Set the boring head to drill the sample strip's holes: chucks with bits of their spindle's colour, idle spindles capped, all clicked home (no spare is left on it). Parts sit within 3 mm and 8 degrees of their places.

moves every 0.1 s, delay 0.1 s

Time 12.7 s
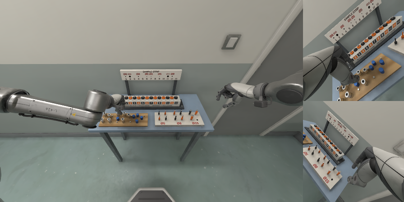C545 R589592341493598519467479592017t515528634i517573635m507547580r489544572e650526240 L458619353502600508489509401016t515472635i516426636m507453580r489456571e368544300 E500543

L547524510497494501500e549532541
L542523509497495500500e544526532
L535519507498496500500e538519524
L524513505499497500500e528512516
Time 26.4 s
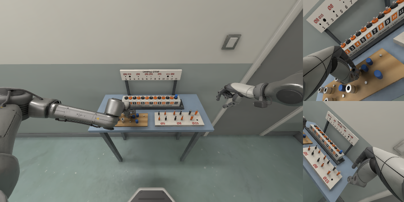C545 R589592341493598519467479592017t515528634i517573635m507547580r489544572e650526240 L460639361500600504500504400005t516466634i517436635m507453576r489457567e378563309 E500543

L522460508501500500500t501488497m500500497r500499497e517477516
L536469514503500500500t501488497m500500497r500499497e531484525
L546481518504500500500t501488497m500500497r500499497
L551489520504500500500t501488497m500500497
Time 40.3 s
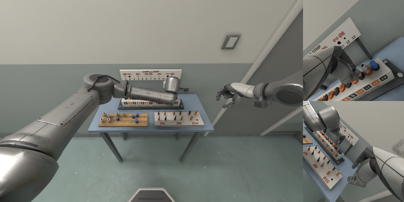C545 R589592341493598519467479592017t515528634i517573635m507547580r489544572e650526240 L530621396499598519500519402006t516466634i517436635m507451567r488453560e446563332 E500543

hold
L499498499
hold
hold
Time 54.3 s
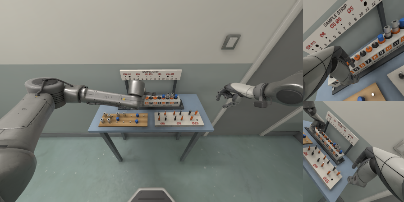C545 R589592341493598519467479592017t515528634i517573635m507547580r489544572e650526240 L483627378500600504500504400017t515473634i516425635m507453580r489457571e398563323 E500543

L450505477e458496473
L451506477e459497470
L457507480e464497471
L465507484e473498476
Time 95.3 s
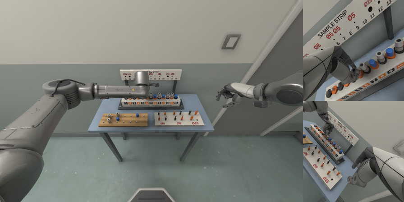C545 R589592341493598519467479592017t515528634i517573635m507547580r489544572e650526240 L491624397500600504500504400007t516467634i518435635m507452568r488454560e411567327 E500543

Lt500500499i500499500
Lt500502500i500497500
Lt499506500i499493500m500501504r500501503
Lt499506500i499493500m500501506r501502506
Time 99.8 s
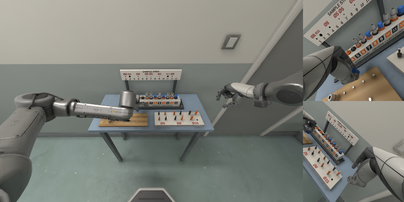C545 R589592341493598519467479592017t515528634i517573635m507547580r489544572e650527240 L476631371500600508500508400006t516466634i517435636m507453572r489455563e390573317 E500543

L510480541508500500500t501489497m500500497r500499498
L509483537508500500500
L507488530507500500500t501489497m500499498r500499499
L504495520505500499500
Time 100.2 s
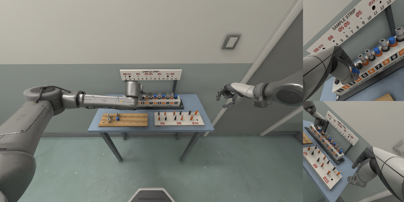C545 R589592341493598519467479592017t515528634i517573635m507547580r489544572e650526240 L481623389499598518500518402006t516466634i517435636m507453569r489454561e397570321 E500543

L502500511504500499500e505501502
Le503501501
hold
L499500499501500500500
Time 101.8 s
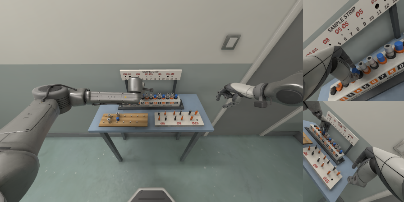C545 R589592341493598519467479592017t515528634i517573635m507547580r489544572e650527240 L483625397501599514500514401007t516466634i517435635m507452568r489454560e402569324 E500543

Lt501490497i502510497
Lt501490497
L499500499t501488496i502512496
L499504500497500500500t502482494i503518493
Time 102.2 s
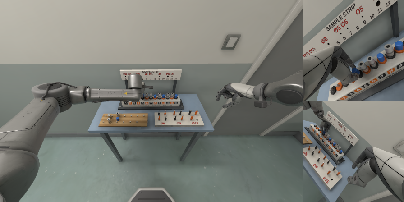C545 R589592341493598519467479592017t515528634i517573635m507547580r489544572e650526240 L483625396501600509500509400007t516466634i517435636m507452568r489454560e403568324 E500543

L499508501493500500500t502480494i503520493
L499509501t502480493i503520492
L500508500498500500500t502478493i503522492e505501502
L499509499t502478492i504522491
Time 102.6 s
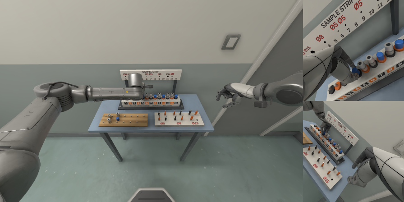C545 R589592341493598519467479592017t515528634i517573635m507547580r489544572e650527240 L483628397501600503500503400006t516466634i517436635m507452568r489454560e404568325 E500543

L499509499t502478493
L499509499t502478493
L499508499t502478493i503521492
L499504499t502478492
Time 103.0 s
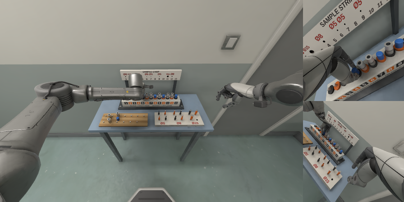C545 R589592342493598520467479592017t515528634i517573635m507547580r489544572e650527241 L483628398501600503500503400006t516466634i518437635m507452568r489454560e405568326 E500543

L499500498t503478492i502520492
L499497498t503478493
L499495499t503477492
L499495498t503477492
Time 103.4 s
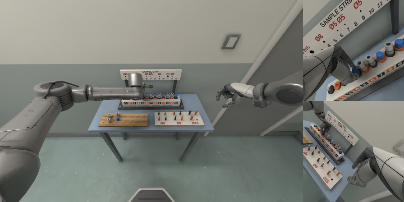C545 R589592341493598519467479592017t515528634i517573635m507547580r489544572e650527240 L483627397501600503500503400006t516466634i517437635m507452568r489454560e404567325 E500543

Lt503477492
Lt503477492
Lt503477492
Lt503482494i503516494
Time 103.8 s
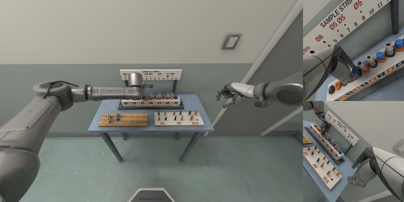C545 R589592341493598519467479592017t515528634i517573635m507547580r489544572e650526240 L483627396501600503500503400006t516466634i517436635m507452568r489454560e404567324 E500543

Lt501494498i501506498
Lt500501500i500499500
hold
L499497499t500501500
Li500500499
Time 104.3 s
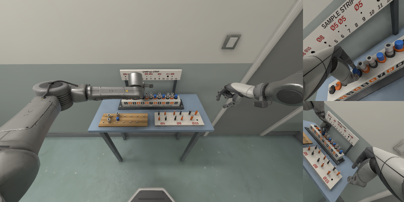C545 R589592341493598519467479592017t515528634i517573635m507547580r489544572e650526240 L483626397501600503500503400009t516468634i517434636m507452568r489454560e404567325 E500543

Lt499503500i499498500
Lt499506500i499492500m500501503r500501503
Lt499505500m500500505r500502506
Lt500502500m500503506r500503507
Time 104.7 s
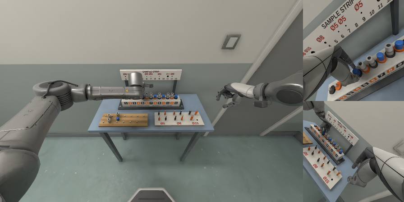C545 R589592341493598519467479592017t515528634i517573635m507547580r489544572e650526240 L483626397501600503500503400015t515472634i516429636m507452570r489454562e404567325 E500543

Lm499501507r500502507
Lt500499500m499499505
L499498499m499499504r500500503
L497492497
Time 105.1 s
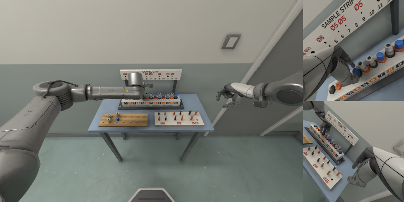C545 R589592341493598519467479592017t515528634i517573635m507547580r489544572e650526240 L483626397501600503500503400017t515473634i516426636m507453577r489457570e404567325 E500543

L492486493500501500500m500500502
L479487482500504500500m500500502
L466493472500508500500e460491481
L458501465500510500500e452494473
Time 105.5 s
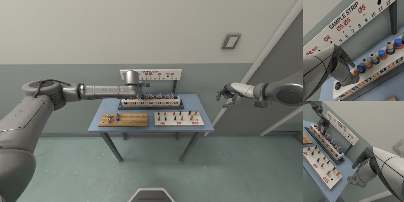C545 R589592341493598519467479592017t515528634i517573635m507547580r489544572e650526240 L477622392501600503496503400017t515473634i516426636m507454579r489457571e398564323 E500543

L456507463500510500500e451495468
L456510463500510500500
L456511463499510500500
L456511463499510500500
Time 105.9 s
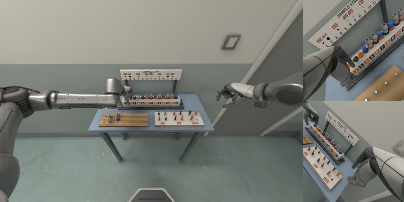C545 R589592341493598519467479592017t515528634i517573635m507547580r489544572e650526240 L459625377501600504482504402017t515473634i516426636m507454580r489457571e378562310 E500543

L456511463499510500500
L456511462499510500500
L456510463500510500500e469484456
L460509466500509500500
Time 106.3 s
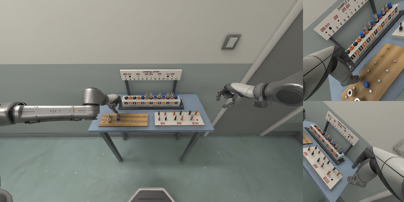C545 R589592341493598519467479592017t515528634i517573635m507547580r489544572e650526240 L442630362501600504468504405017t515473634i516426636m507454580r489457571e362560292 E500543

L467508471499508500500
L477506480499505500500
L486504488499503499500
L493502494
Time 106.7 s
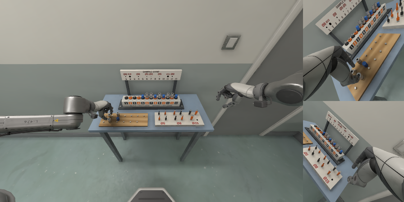C545 R589592342493598519467479592017t515528634i517573635m507547580r489544572e651527241 L430633353501600504459504409017t515473634i516426636m507454580r489457571e353554277 E500543

hold
hold
hold
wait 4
L501504499
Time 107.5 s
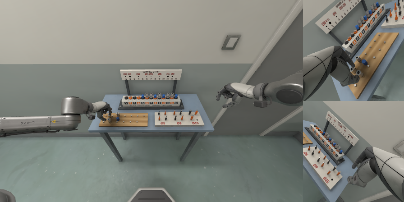C545 R589592342493598519467479592017t515528634i517573635m507547580r489544572e651527241 L428633352502600503458503409017t515473634i516426636m507454580r489457571e352553275 E500543

L501510498
L501515498500501501500
L500516499t500499500i500502500
L500513499501500500500t501496500i500506500
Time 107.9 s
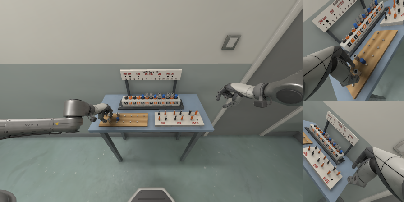C545 R589592342493598519467479592017t515528634i517573635m507547580r489544572e651527241 L429638351501600503457503410017t515472634i516426636m507454580r489457571e352556275 E500543

L500507499
L500503498t500496500i500506500
Lt501497500i501506500
Lt501497500i501506500
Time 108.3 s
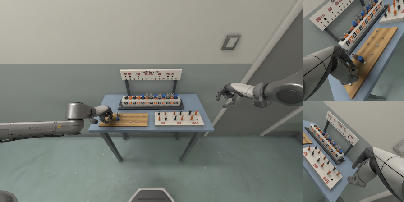C545 R589592342493598519467479592017t515528634i517573635m507547580r489544572e651527241 L429641351501600504458504410009t515468634i516432636m507454580r489457571e352559275 E500543

Lt500496500i500502499
Lt500501500i500503499
Lt500497499i501507498
Lt501492498i502511497m500500497r500499497
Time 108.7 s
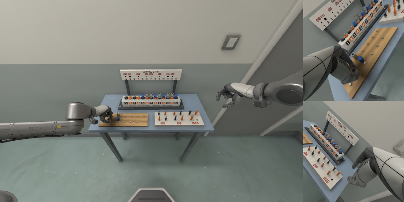C545 R589592342493598519467479592017t515528634i517573635m507547580r489544572e651527241 L429641351501600504458504410007t516467634i517435636m507453580r489457571e352559275 E500543

L500498499t501488497i502512496r500500497
L500491499t501489497m500500496r500500497
L501483501500499500500t501489497m500500497r500500497
L511476510501497500500t501489497m500500497r500500497
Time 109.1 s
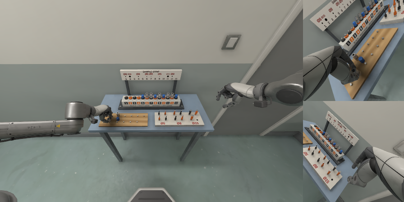C545 R589592341493598519467479592017t515528634i517573635m507547580r489544572e651527240 L429639351501600504458504409005t516466634i517437635m507453576r489457567e352558275 E500543

L523474520503494500500t501489497m500500497r500500497
L533477529504492499500t501489497m500500497r500499497e518509534
L537482534505490499500t501489497m500500497r500499497e524516540
L538485535505489499500t501489497m500500497r500499497e529520542
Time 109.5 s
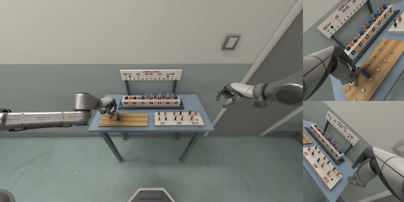C545 R589592342493598519467479592017t515528634i517573635m507547580r489544572e651527241 L439630361502600508466508406005t516466634i517437635m507453573r489456563e356558283 E500543

L539486534506489499500t501489497i501511497m500500497r500499498e533520542
L539485534506489499500t501488497m500500497e537516542
L539486535506490499500t501488497m500499498r500498499e539514540
L539486535506490499500t501488497m500499498
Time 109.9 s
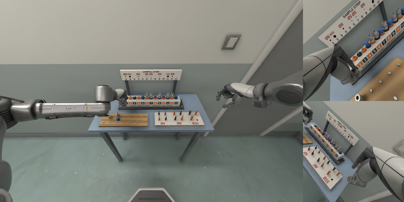C545 R589592341493598519467479592017t515528634i517573635m507547580r489544572e650527240 L455624376502599515482515403005t516466634i517437636m507453569r489455561e369565300 E500543

L538487534506490500500t501489496m500499499
L534488530505491500500t501489496
L528491525504493499500t501489497
L519497517504494499500t501489497
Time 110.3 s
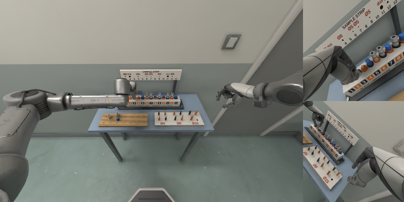C545 R589592341493598519467479592017t515528634i517573635m507547580r489544572e650527240 L471619390500598521495521402006t516466634i517436636m507451568r489453560e386570314 E500543

L510501509503496500500t501489497e517505509
L503502503502498500500t501489497e508502504
Lt501489497
Lt501489497
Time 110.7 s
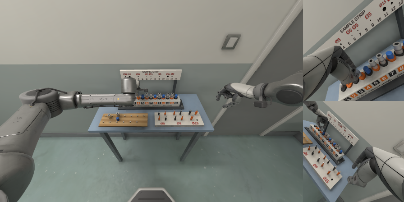C545 R589592341493598519467479592017t515528634i517573635m507547580r489544572e650526240 L475619394499597524500524403006t516466634i517437636m507451568r489453560e394572319 E500543

Lt501489497
L500500499t501489497
L500501500501500500500t501489497
L500502500501500499500t501489497
L499502500t501489497
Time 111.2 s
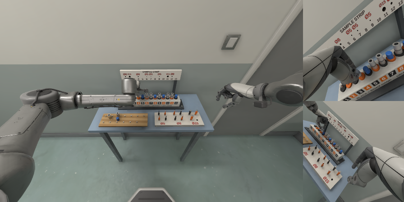C545 R589592341493598519467479592017t515528634i517573635m507547580r489544572e650527240 L475620394499597525500525403006t516466634i517437636m507451568r489453560e394572319 E500543

L499502500t501489497
L499501501t501489497
L499500502499500500500t501489497
L499500504493500500500t501489497
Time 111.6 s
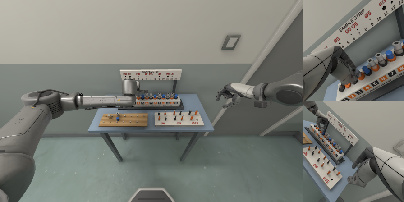C545 R589592341493598519467479592017t515528634i517573635m507547580r489544572e650527240 L475621395500597525500525403006t516466634i517437636m507451568r489453560e394573319 E500543

L499501505487500500500t501489497
L499500503490500500500t500489497
L499498500496500500500t500489497
Lt500489497
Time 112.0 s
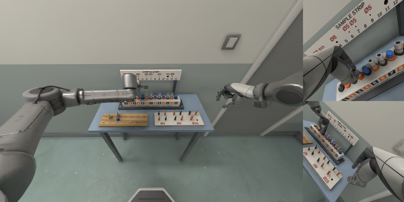C545 R589592341493598519467479592017t515528634i517573635m507547580r489544572e650527240 L475622396500599512500512401006t516466634i517437636m507451568r489453560e397570321 E500543

Lt500489497
Lt500489497
Lt500489497
L499502500498500500500t501483495i503517494
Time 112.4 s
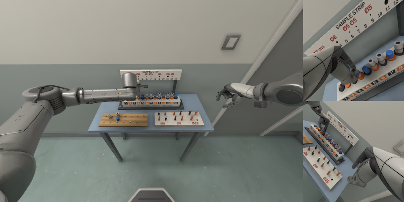C545 R589592341493598519467479592017t515528634i517573635m507547580r489544572e650526240 L475622396500599512500512401006t516466634i517437636m507451568r489453560e397570321 E500543

L499507502494500500500t502478492i504521491
L499509502494500500500t502478492i504522491
L499508500497500500500t502477492i504522491
L499508499t501477492
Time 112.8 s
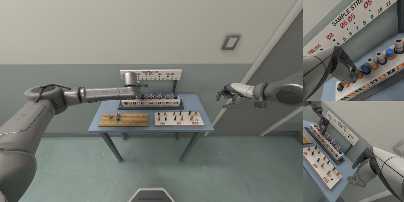C545 R589592341493598519467479592017t515528634i517573635m507547580r489544572e650527240 L475624397500600506500506400005t516466634i518437635m507451568r489453560e398569322 E500543

L500510499t502478493e503503501
L500510499t502478493
L500509499499500500500t503478493
L500507499t502478493i497521491
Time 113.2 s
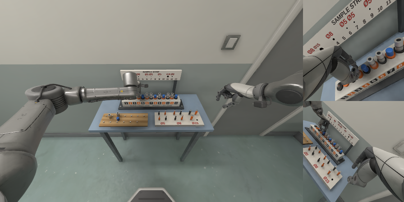C545 R589592342493598520467479592017t515528634i517573635m507547580r489544572e650527241 L475625398500600505500505400004t516466633i525438636m507451568r489453560e399569323 E500543

L500502499t502478493
L500499499t502478493
L502496499t502478492i493519491
L502495498t502477492
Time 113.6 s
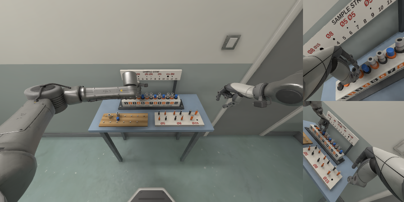C545 R589592342493598519467479592017t515528634i517573635m507547580r489544572e651527241 L475624397500600504500504400004t516466634i529441635m507451568r489453560e399568322 E500543

Lt503477493
Lt503477492i501522490
Lt502477492
Lt502477492
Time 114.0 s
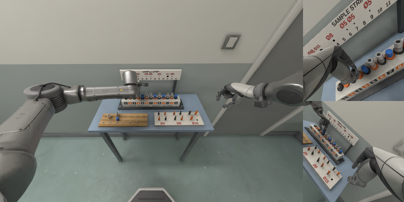C545 R589592341493598519467479592017t515528634i517573635m507547580r489544572e650526240 L475623397500600504500504400006t516467634i517438635m507452568r489453560e398568322 E500543

Lt501477492
Lt501477492
L498499499t500477492
Lt500477492
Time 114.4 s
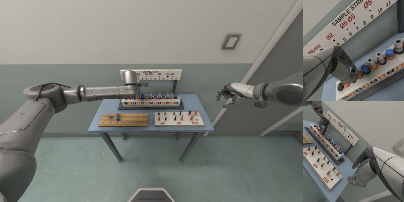C545 R589592341493598519467479592017t515528634i517573635m507547580r489544572e650526240 L475623397500600504500504400006t516467634i517438635m507452568r489453560e398568322 E500543

Lt499477492
Lt499477492i504523490
Lt498477492
Lt498477492
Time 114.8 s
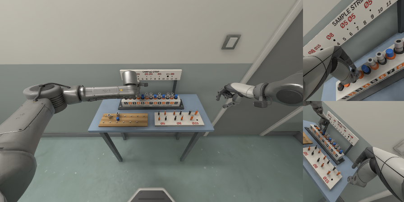C545 R589592341493598519467479592017t515528634i517573635m507547580r489544572e650526240 L475623397500600504500504400006t516467634i517438635m507452568r489453560e398568322 E500543

L499500499t497477492
L499502499t496477492
L499505499t496477492
L499508499t495477492
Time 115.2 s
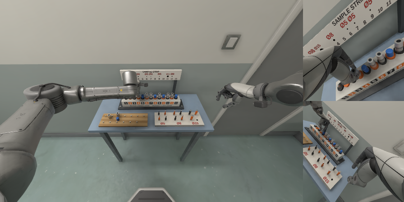C545 R589592341493598519467479592017t515528634i517573635m507547580r489544572e650526240 L475624397500600504500504400006t516467634i517438635m507452568r489453560e398568322 E500543

L499509498t495477492
L499511498t494477492
L498511499t494477492
Lt493478492
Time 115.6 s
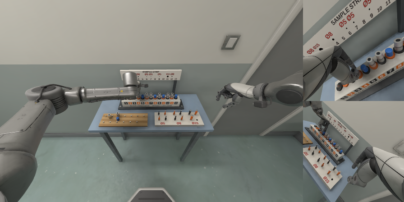C545 R589592342493598520467479592017t515528634i517573635m507547580r489544572e650527241 L475625398500600505500505400005t516466634i517438635m507452568r489453560e398570322 E500543

L498505498t502477493i504522491
L498500498t502477493
L498497499t502477493
L499495498t502477492
